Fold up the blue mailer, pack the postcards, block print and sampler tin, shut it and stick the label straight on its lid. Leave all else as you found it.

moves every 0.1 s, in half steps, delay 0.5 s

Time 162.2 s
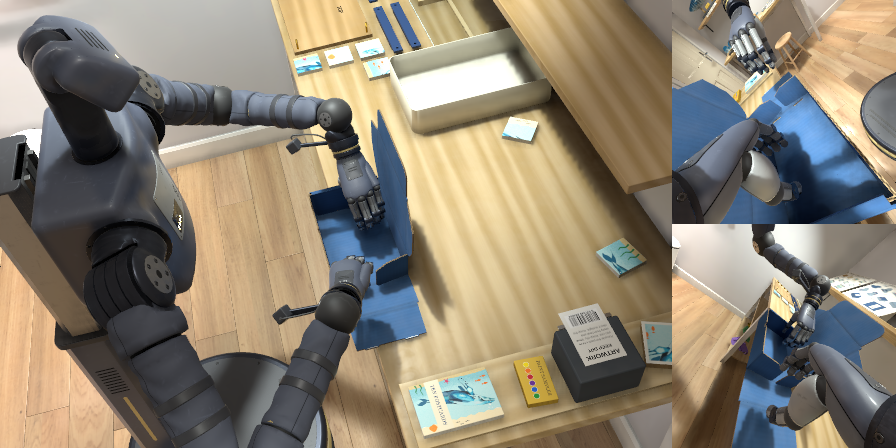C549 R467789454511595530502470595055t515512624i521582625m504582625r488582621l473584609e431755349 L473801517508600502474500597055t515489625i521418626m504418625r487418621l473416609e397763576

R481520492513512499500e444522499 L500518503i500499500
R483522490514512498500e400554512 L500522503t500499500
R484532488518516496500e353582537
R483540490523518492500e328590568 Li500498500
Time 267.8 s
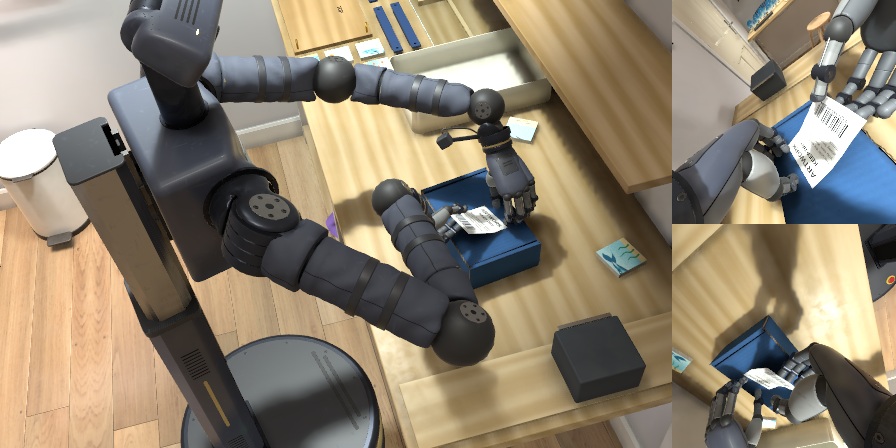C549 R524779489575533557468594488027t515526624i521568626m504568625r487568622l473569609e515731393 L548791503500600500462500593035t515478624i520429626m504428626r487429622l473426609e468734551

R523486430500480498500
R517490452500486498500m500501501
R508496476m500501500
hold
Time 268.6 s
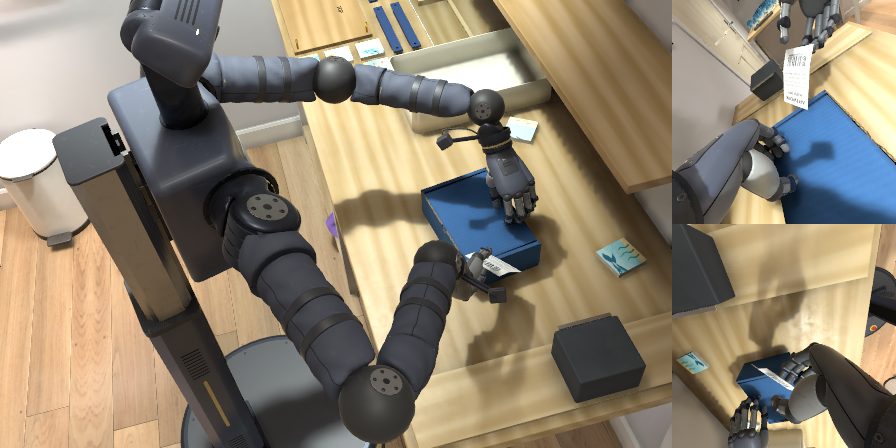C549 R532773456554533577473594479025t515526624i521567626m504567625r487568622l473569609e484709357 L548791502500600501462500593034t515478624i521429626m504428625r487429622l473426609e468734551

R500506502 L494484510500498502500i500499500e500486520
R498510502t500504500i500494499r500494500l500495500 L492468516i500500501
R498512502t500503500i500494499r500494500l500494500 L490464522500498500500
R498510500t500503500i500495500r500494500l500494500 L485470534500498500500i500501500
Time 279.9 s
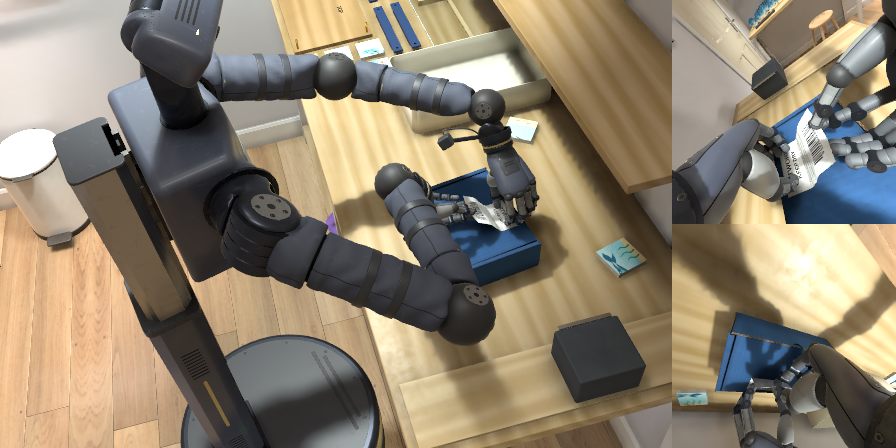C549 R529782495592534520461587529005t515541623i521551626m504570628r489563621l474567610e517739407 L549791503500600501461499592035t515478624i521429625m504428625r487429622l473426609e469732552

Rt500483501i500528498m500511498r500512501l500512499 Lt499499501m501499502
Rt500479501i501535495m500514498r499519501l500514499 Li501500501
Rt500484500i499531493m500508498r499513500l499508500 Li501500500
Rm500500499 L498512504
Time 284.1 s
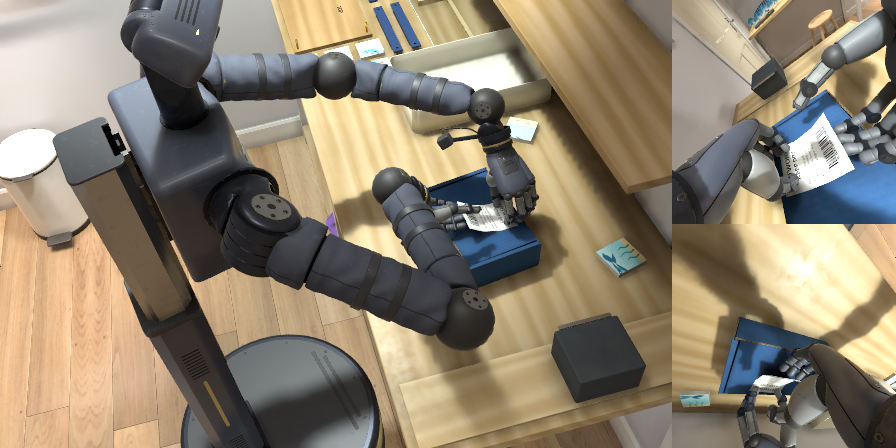C549 R528782493592534520461587529053t515513625i521581626m504581625r488581622l473583609e517739405 L548791503500600501461499592036t515478624i521429625m504425626r487429622l473426609e469732552

hold
hold
R500500500500494500500 L492498516
R502500502500490500500 L487498536
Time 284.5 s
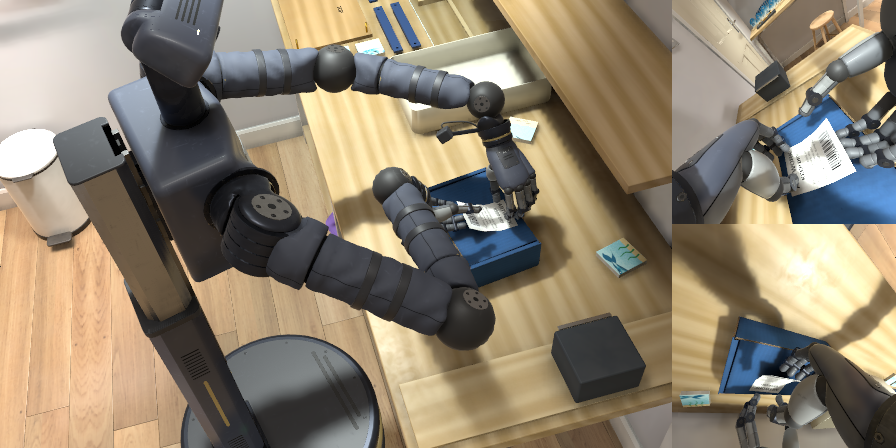C549 R528782493592534520461587529053t515513625i521581626m504581625r488581622l473583609e517739405 L548787503500600501460499592035t515478624i521429625m504427626r487429622l473426609e469730554

R504500504500488500500 L477500560
R504500504500488500500 L471500575
R504500502498488500500 L473500573
R502500502500488500500 L479504554498500500500e477500542
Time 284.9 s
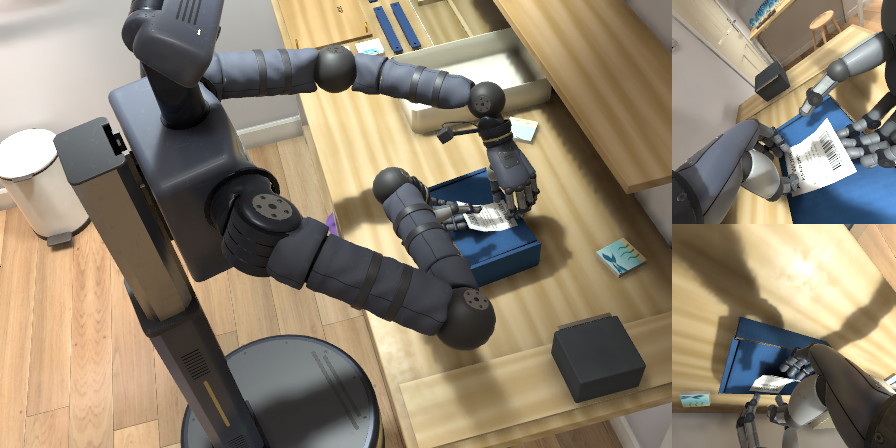C549 R528782493592534521461587529053t515513625i521581626m504581625r488581622l473583609e517739405 L548787503500600501460499592034t515478624i521429625m504429625r487429622l473426609e469730554

R504500500500488500500 L485512534496500500500
R504500500500490500500 L490520520496500498500
R502500500500494500500 L496524510
L498522504
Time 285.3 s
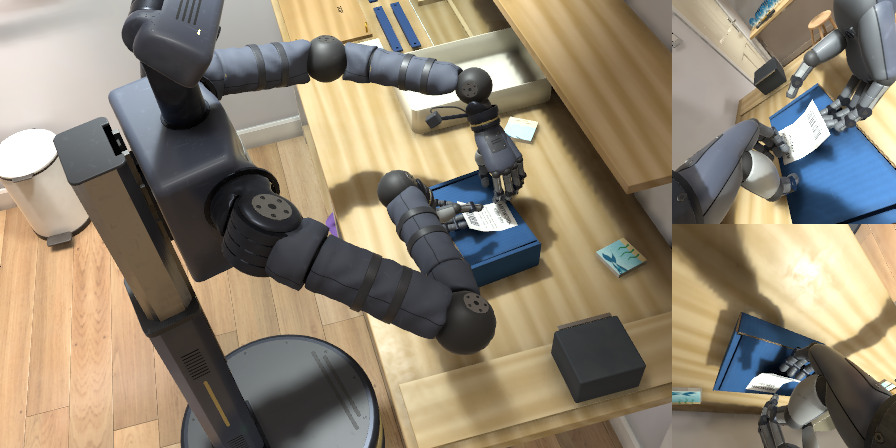C549 R529782494589534529458587525053t515513625i521581626m504581625r488581622l473583609e517737402 L543787517500600501460499592034t515478624i521429625m504429625r487429622l473426609e464731565

L500512500
R500500500
hold
hold
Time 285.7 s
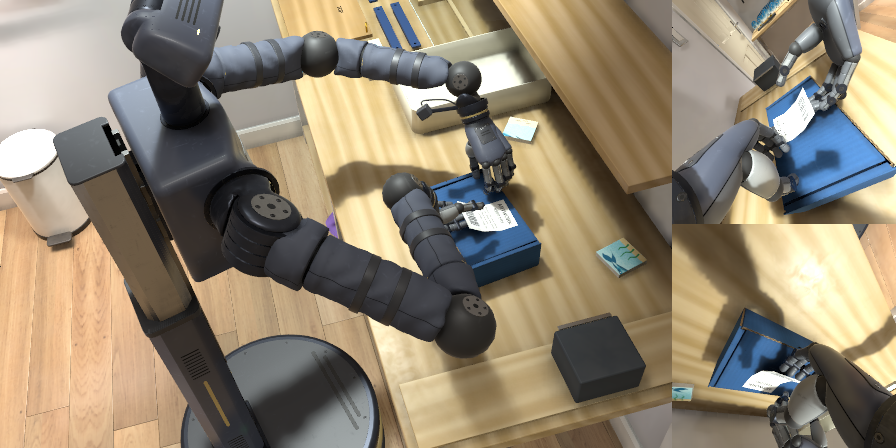C549 R530782494587534536457587522053t515513625i521581626m504581625r488581622l473583609e516736400 L540790523501600499460502592034t515478624i521429625m504429625r487429622l473426609e459733572

hold
Rt501507500i500495500 Lt499499500
Rt501511500i501497501
Rt501510501i502497501
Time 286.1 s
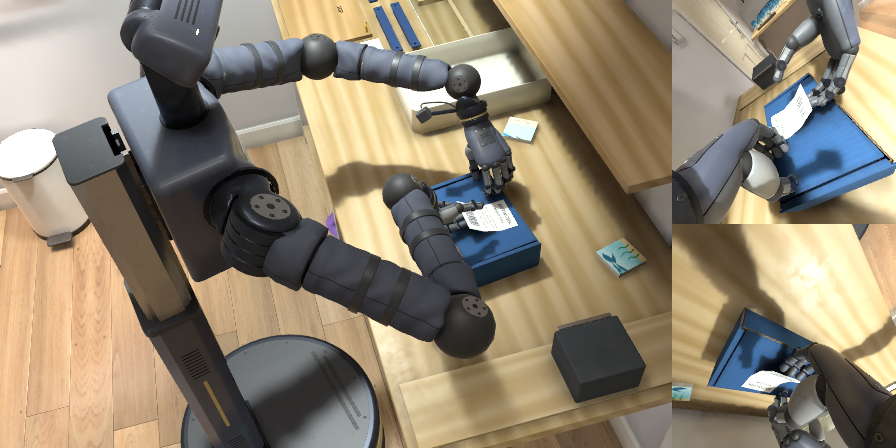C549 R530782494587534536457587522053t515513625i521581626m504581625r488581622l473583609e516735399 L540791524501600499460502592034t515478624i521429625m504429625r487429622l473426609e459734572

Rt501510500i502497501
Rt501510500i501496501
Rt501511499i500495500
Rt501510499i500494500 Lt499499501
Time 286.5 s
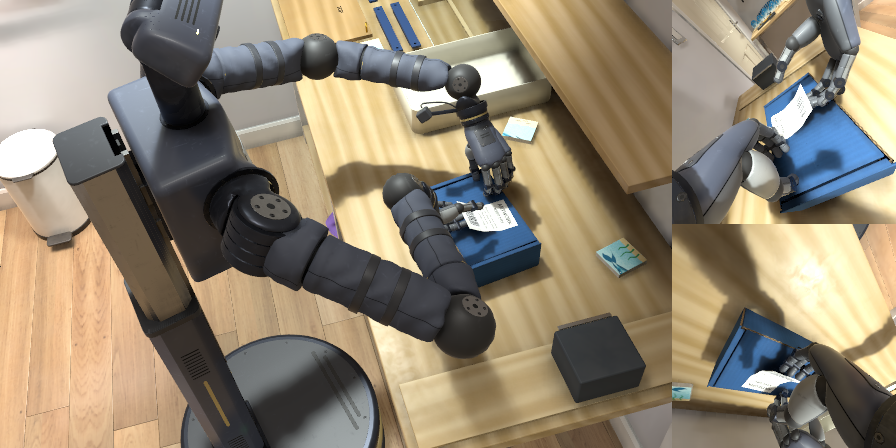C549 R530782495587534536456587522048t515516625i521578626m504581625r488581622l473583609e516735399 L540791524501600499460501592034t515478624i521429625m504429625r487429622l473426609e459734572

Rt501511498i499494499 Lm501499500
Rt501508499i499494499 L500508500
Ri499494499
Ri500495500 Lm499500500
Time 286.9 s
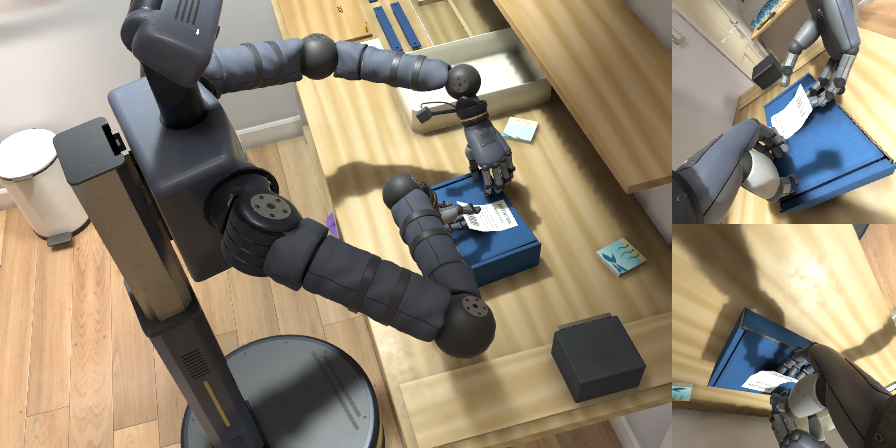C549 R530782495587534536456587522033t517529625i523574627m504581625r488581622l473583609e516735400 L540791524501600499460501592034t515478624i521429625m504429625r487429622l473426609e459734572

Ri500495500 Lt499499499
Rt500499500i500495499
R502502502i499493498
R502504502i499494498
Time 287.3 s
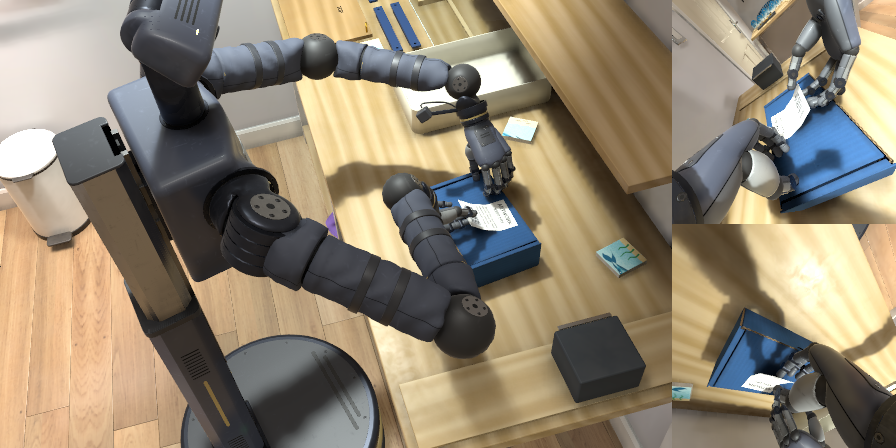C549 R530782495587534536457587522017t518541624i522567626m504581625r488581622l473583609e516735400 L540791524501600499460501592034t515478625i521429625m505428625r487429622l473426609e459734572

R502506502i499495499
R502506504i500495499 Lt499499500m501501500
Ri500495499
Rt500503499i500494498
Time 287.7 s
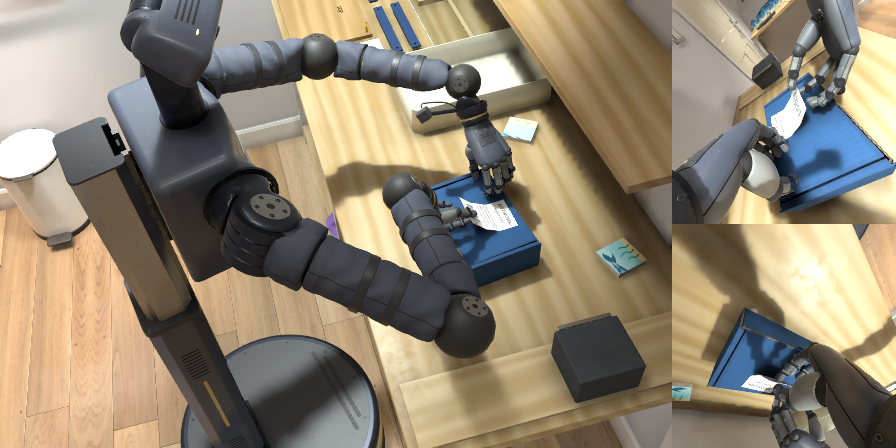C549 R530782495587534536457587522014t518542624i522560626m504581625r488581622l473583609e516735400 L540791524501600499460501592034t515478624i521429625m504428625r487429622l473426609e459734572

Rt499507498i500493497
Rt499509497i499493497
Rt498510497i499493497
hold
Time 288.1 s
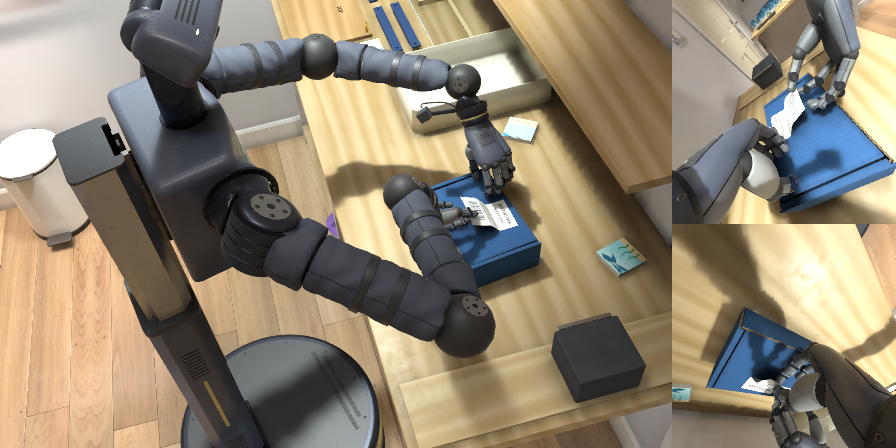C549 R530783495587534536457587522012t518540624i521554624m504581625r488581622l473583609e516736400 L540791524501600499460501592034t515478624i521429625m504429625r487429622l473426609e459734572

Rt498509497i499493497
Rt498507497
Rt499505498
Rt499503498
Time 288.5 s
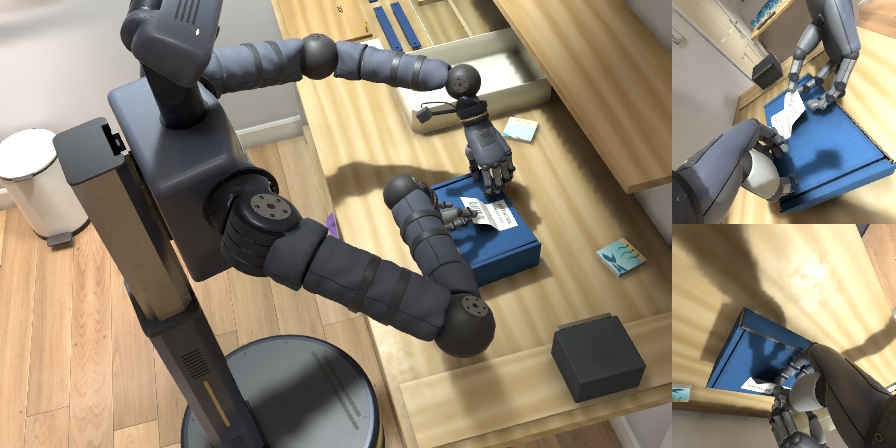C549 R530783495587534536457587522011t517541624i521553624m504581625r488581622l473583609e516736400 L540791524501600499460501592034t515478624i521429625m505429625r487429622l473426609e459734572

Ri500493497
Lt499498500
Lm499499500
hold
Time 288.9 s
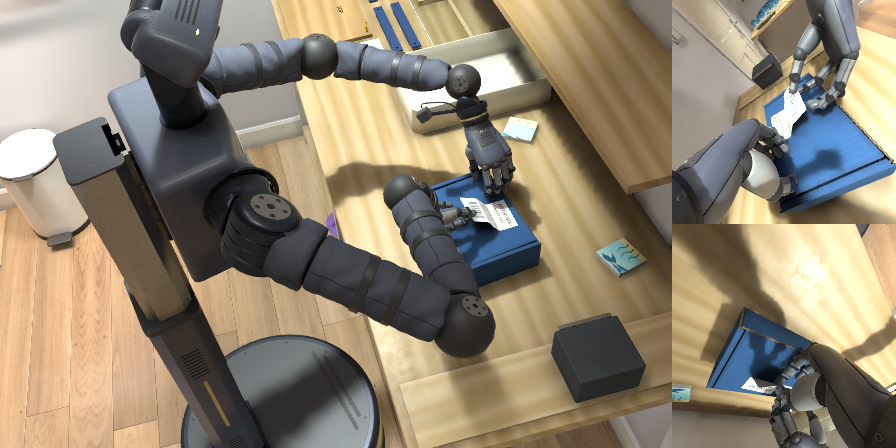C549 R530783495587534536457587522009t514543623i520552624m504581625r488581622l473583609e516736400 L540791524501600499460501592034t515478624i521429625m505429625r487429622l473426609e459734572

hold
R502498500
R500494500
R500492500
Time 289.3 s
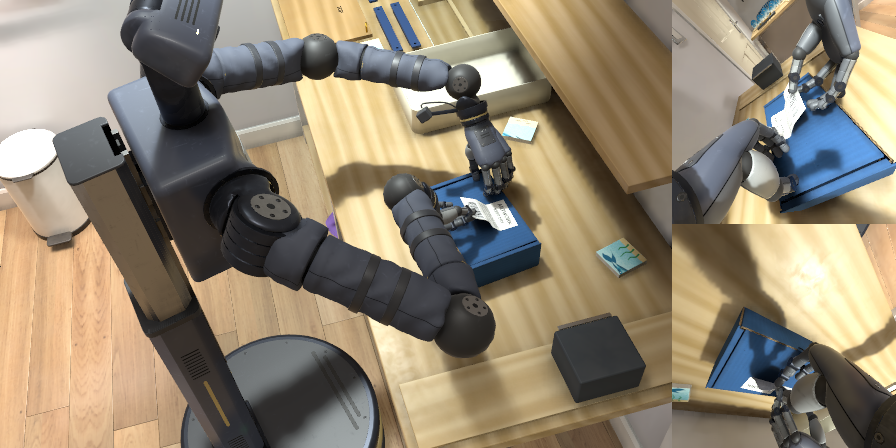C549 R530783495587534536456587522009t512541623i521550623m504581625r488581622l473583609e516736400 L540791524501600499460501592034t515478624i521429625m504429625r487429622l473426609e459734572

R500492500
R502494500 Lt498499500
R502494500
hold
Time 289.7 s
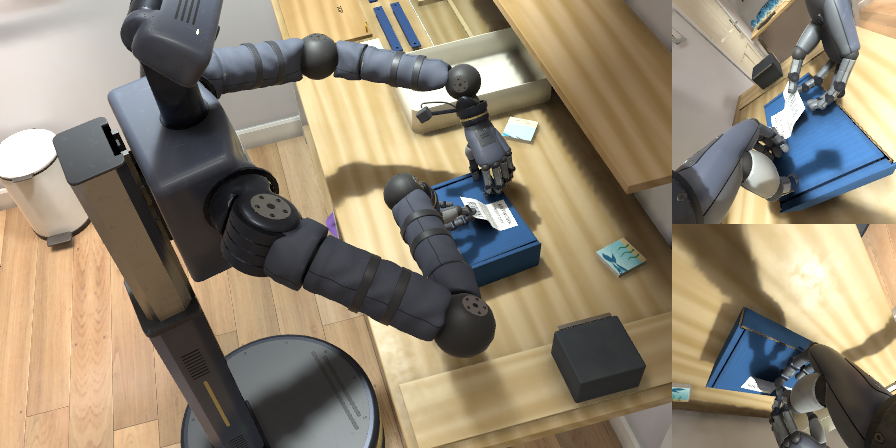C549 R530783495587534536456587522009t512542623i521550623m504581625r488581622l473583609e516736400 L540791524501600499460501592034t515478624i521429625m504428625r487429622l473426609e459734572

hold
hold
R502502500504502502500 L498496502
R500504498510502502500 L498486506500502500500
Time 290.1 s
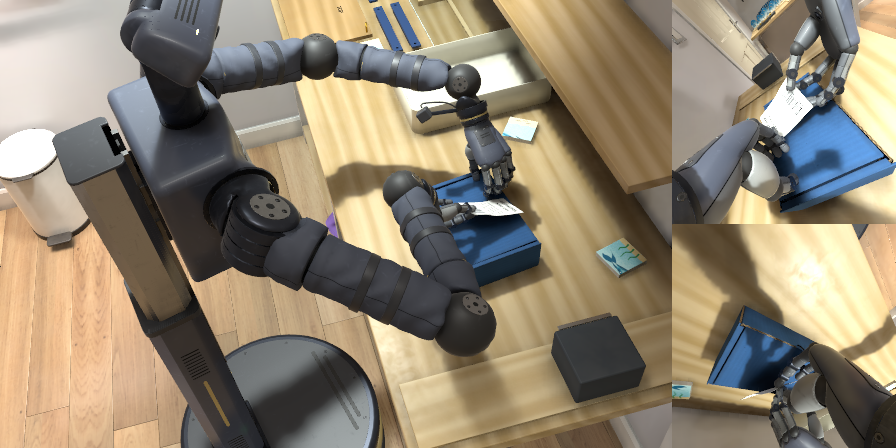C549 R530781495587534536457587522008t512542623i521549623m504581625r488581622l473583609e517735400 L540791524501600499460501592034t515478624i521429625m504428625r487429622l473426609e459734572

R498504496512502502500 L498474508t501500500
R498502496512504504500 L496470508500500502500t501501500
R498502496514504504500 L498478504t501501500
R498504496514502502500
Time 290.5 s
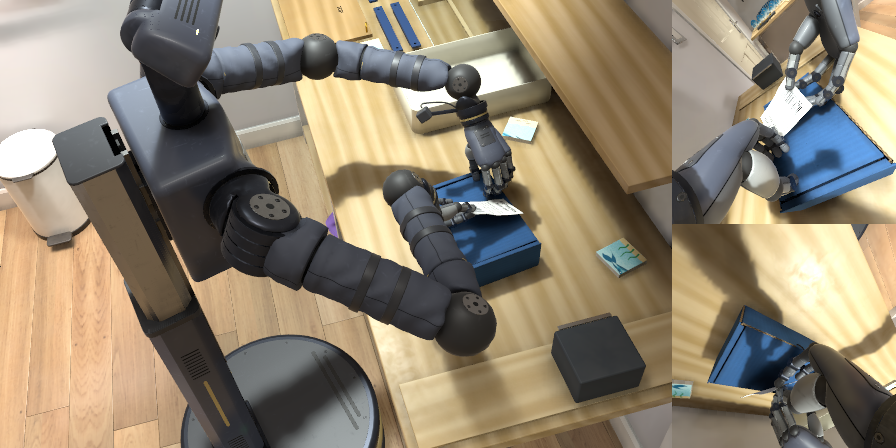C549 R530781495587534536456587522008t512542623i521549623m504581625r488581622l473583609e517735400 L540791524501600499460501592034t515478624i521429625m504428625r487429622l473426609e459734572

R498506496512502502500 L500500500
R498506496512504504500
R498504496514504504500
R498504496514504502500
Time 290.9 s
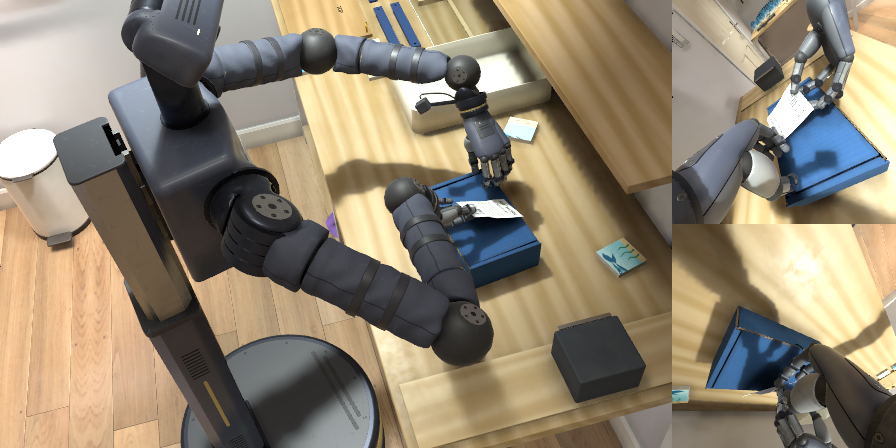C549 R530781495587533537455584531008t512542623i521549623m504581625r488581622l473583609e515736397 L540786525500600499461501592034t514477624i521429625m504428625r487429622l473426609e459732573

R500504496514504502500
R498504496512502504500
R498504496512502504500
R498504496514504502500
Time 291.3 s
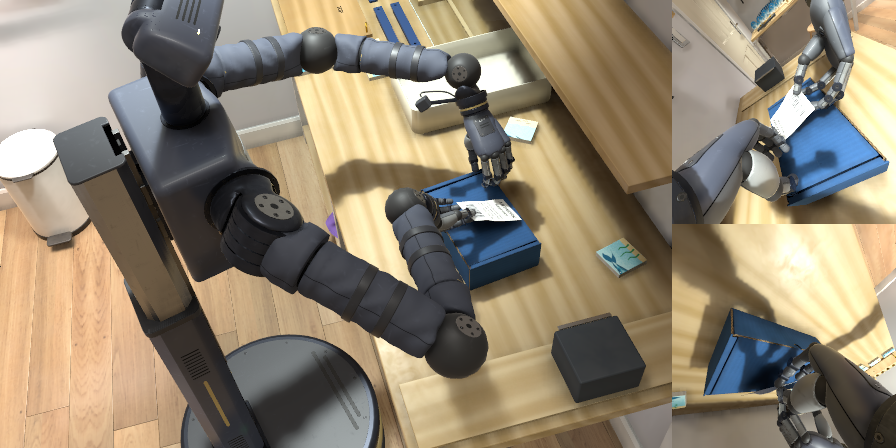C549 R530783494587531538454579540008t512542623i521549623m504581625r488581622l473583609e512737392 L540786525500600499461501592034t514478624i521429625m504428625r487429622l473426609e459731574

R498504496512504502500
R498504498510502502500
hold
R500500500502500500500
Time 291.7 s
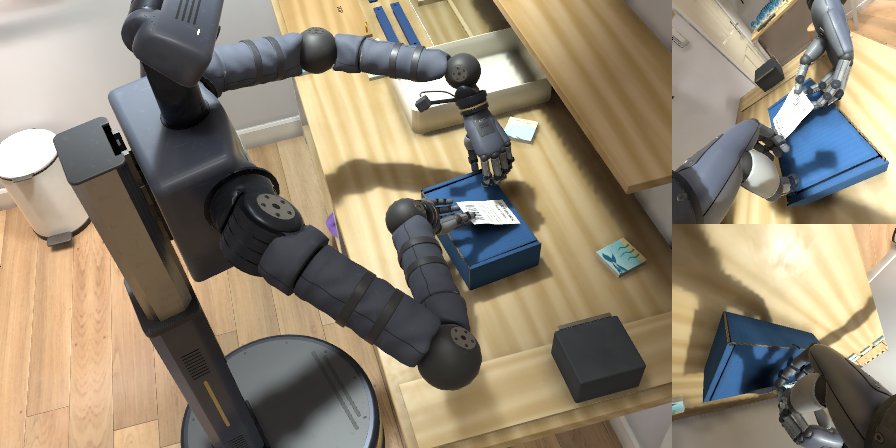C549 R529783493587529539453574549008t512542623i521549623m504581625r488581622l473583609e510738388 L540786525500600499461501592034t514478624i521429625m504428625r487429622l473426609e459731574

hold
hold
L508498482
L515498460
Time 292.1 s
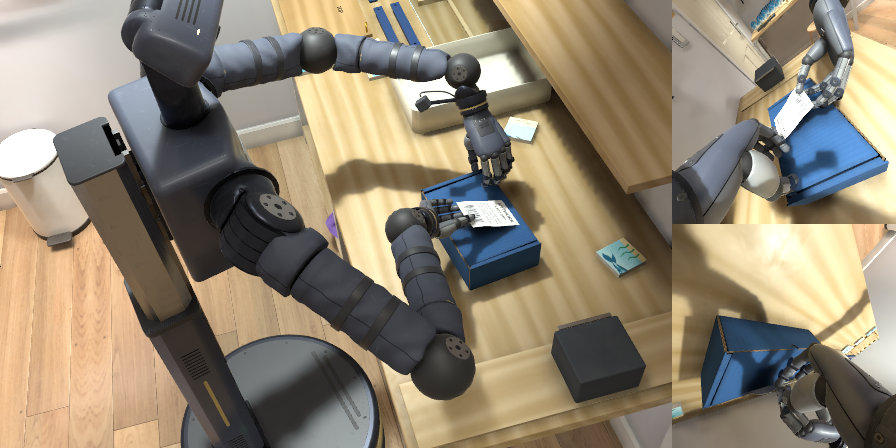C549 R529784492588527539454568556008t512542623i521549623m504581625r488581622l473583609e507739385 L540786525500600499461501592034t514478624i521429625m504428625r487429622l473426609e459731574

L527496433
L532496421e537490437
L527498427e531488443
L519504448
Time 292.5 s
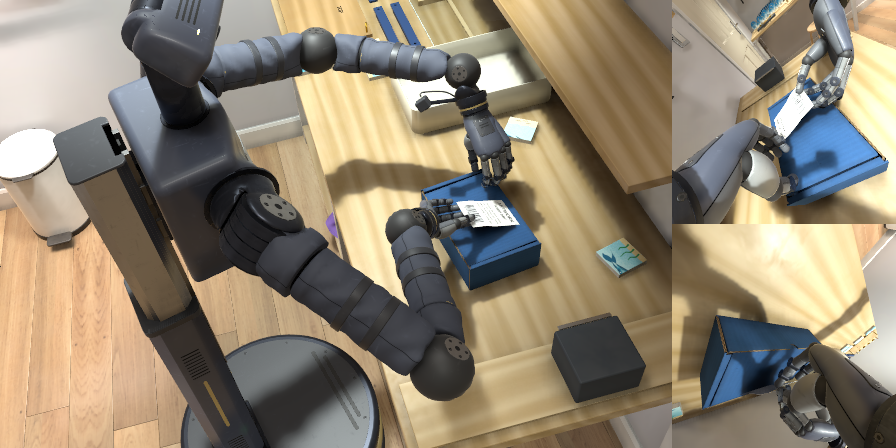C549 R529784492588527539454568556008t512542623i521549623m504581625r488581622l473583609e507739385 L540786525500600499461501592034t514478624i521429625m504428625r487429622l473426609e459731574

L511512466
R500500502 L506518478
R502504500 L502518488
R504508500 L500516496
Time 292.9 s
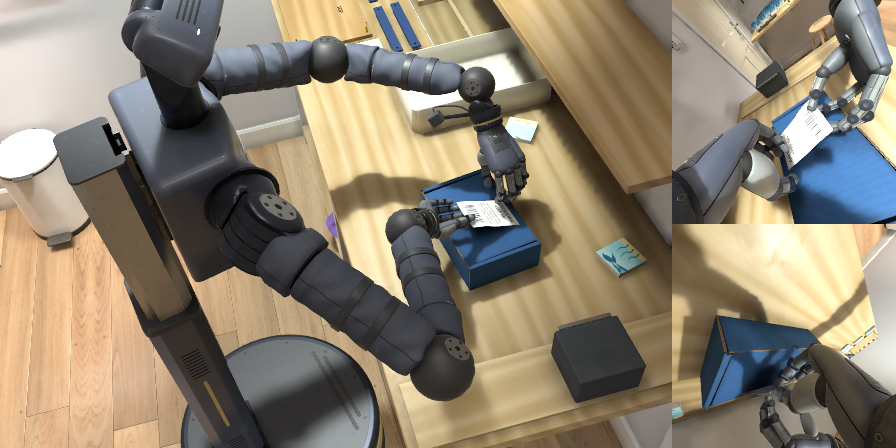C549 R529784492588527539454568556008t512542623i521549623m504581625r488581622l473583609e507739385 L546785511500600499461501592034t514478624i521429625m504428625r487429622l473426609e465730563

R504508502 L500514500
R502506502 L500514500
R500504502 L500512500
L498512500
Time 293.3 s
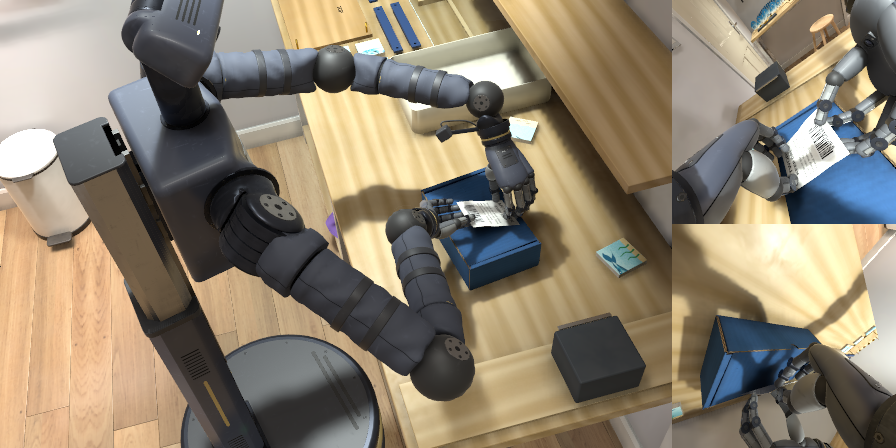C549 R529784492588527539454568556008t512542623i521549623m504581625r488581622l473583609e507739385 L548788504500600499461501592034t514478624i521429625m504428625r487429622l473426609e468731555

hold
Lm501500500
L500510500500500500500t501500500
hold
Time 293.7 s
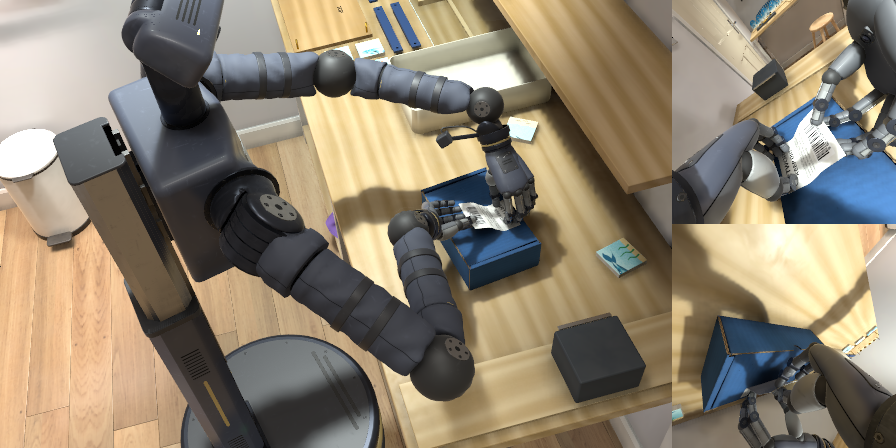C549 R530786493588527539454568556008t512542623i521549623m504581625r488581622l473583609e507740385 L548791503500600499461501592034t515478624i521429625m504428625r487429622l473426609e468732554

Rt500494500i500498499
Rt500493500
Rt501493500i499497498 Lt501499501i501500500m500500501
Rt500491500i499497498
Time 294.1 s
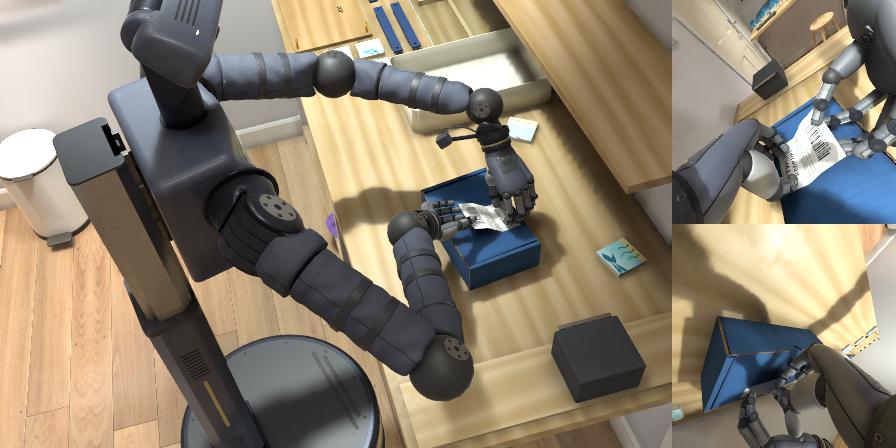C549 R530786493588527539454568556008t512542623i521549623m504581625r488581622l473583609e507740385 L548791503500600499460501592034t514478624i521429625m504428625r487429622l473426609e468732554

Rt498490500
Rt497490500i500496497
Rt498494500i500495497 Lt501499500
Ri500494497 Lm499499500
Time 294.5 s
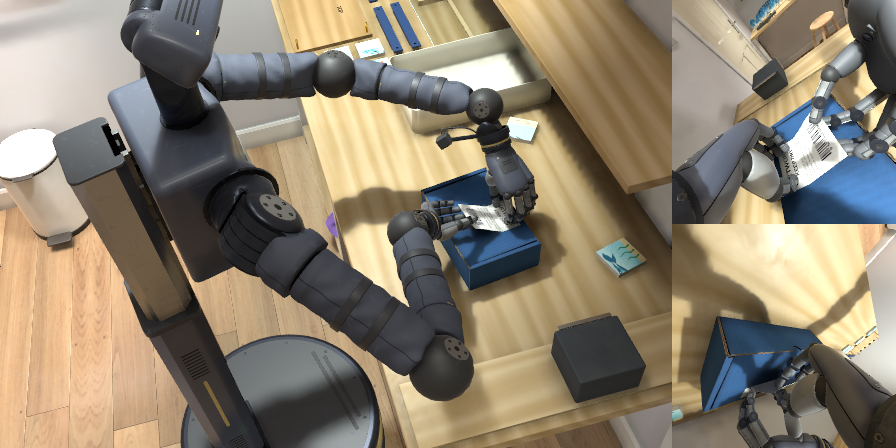C549 R530786493588527539454568556013t512536623i521549622m504581625r488581622l473583609e507740385 L548791503501600500460501592035t515478624i521429625m504429625r487429622l473426609e468732553

R500500498i500496499
hold
Ri500498500
Lt501499499
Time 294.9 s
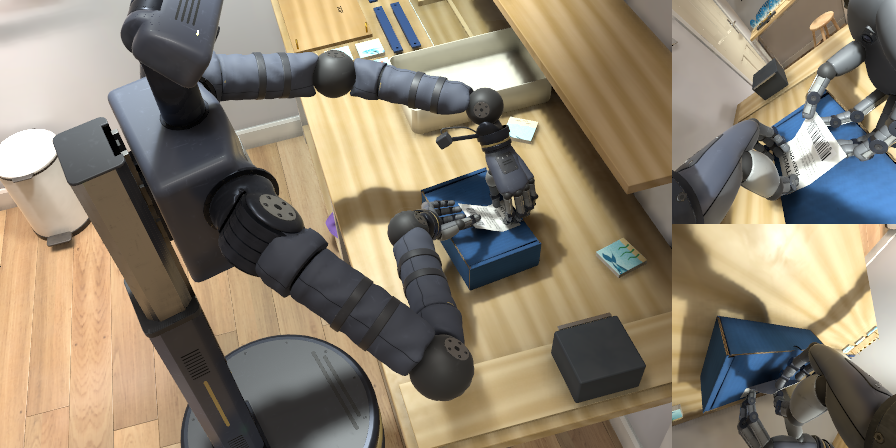C549 R530786493588527539454568556024t510525623i520548621m504581625r488581622l473583609e507740385 L548791503500600500460501592034t515478625i521429625m504429625r487429622l473426609e468732553

Ri500499500
Rt500499501i500502500
Rt500498501
R500500500t500498501 L498510500502500502500t501498500i499500500
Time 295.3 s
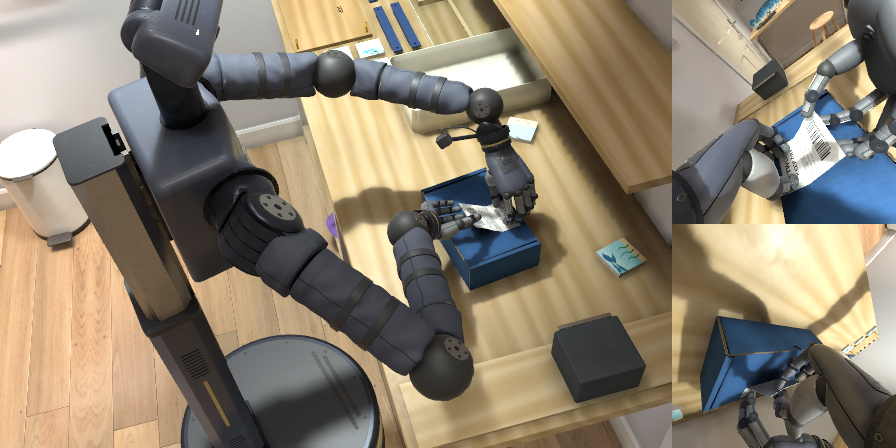C549 R530786493588527540454568556025t510524623i521546621m504581625r488581622l473583609e507740385 L548791503500600500460500592034t515478625i521429625m504429625r487429622l473426609e468732553

R498500500 Lt501496500i499501500m501500500
R498502498t500499500 Lt501491499i500504499m501502500
R496502498 Lt501487498i500507499m501503500
R494500498 Lt500491498i500505499m500502500
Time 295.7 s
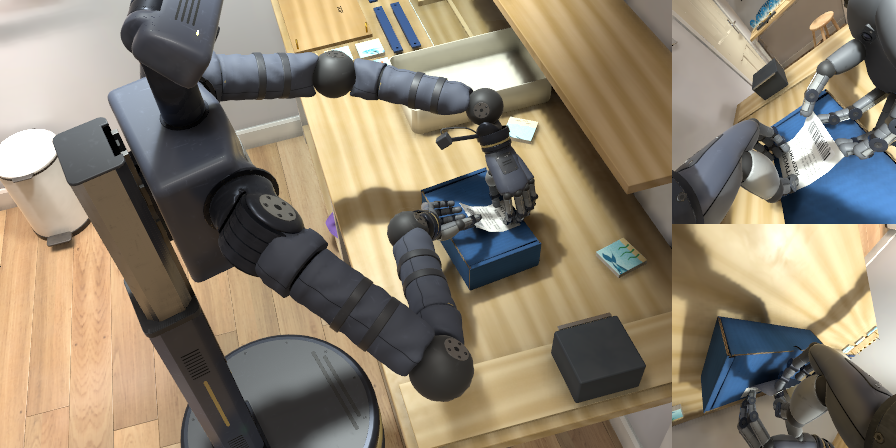C549 R530786493588527539454568556025t509523623i521546621m504581625r488581622l473583609e507740385 L548791503501600500461501592035t515479624i521429625m504429625r487429622l473426609e468732553

R492500498 L498510504t500498499i500501500m500501500
R492500498 Lt499511502i500494501m500498501
R490500498 Li500493501m500497501
R492500496 Li500492502m500497502
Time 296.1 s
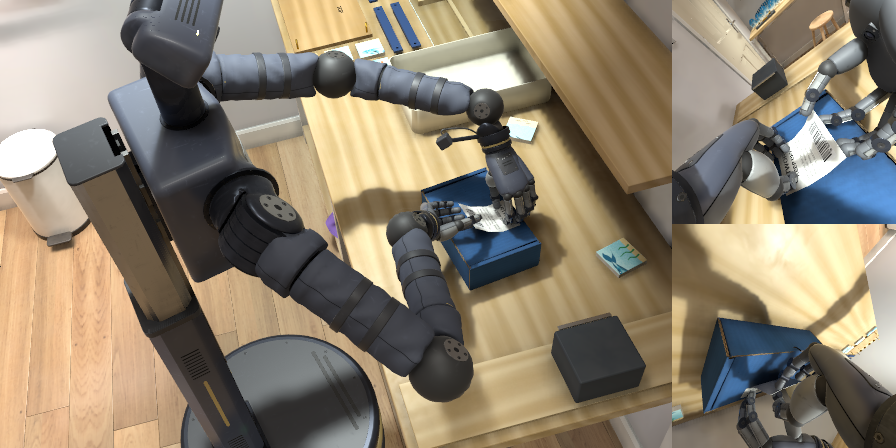C549 R529786492588527539454568556028t509521624i521547621m504581625r488581622l473583609e506740385 L548791503500600500461500592028t516473624i521431625m504430625r487429622l473426609e468732553

R494502498 Lt499507501i500494501
Lt499507501i500495501
Lt499506501i500495501m499498502
R502500500
